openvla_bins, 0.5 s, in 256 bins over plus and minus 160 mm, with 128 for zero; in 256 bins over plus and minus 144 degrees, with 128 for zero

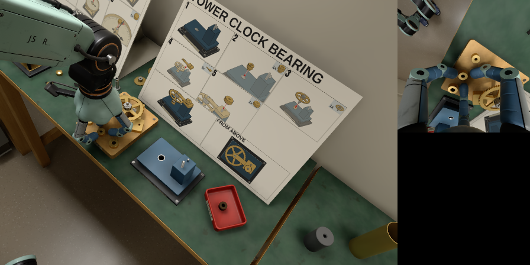R -221 -1 678, -19 55 81, 61 -58 54, 27, tips 0 -21 133, 19 11 132, -19 11 132. Base. Camera 612, 19 -55 -81

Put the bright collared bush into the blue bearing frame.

127 129 130 128 128 128 32 128 125 128 124 126 128 132 125 128 128 128 128
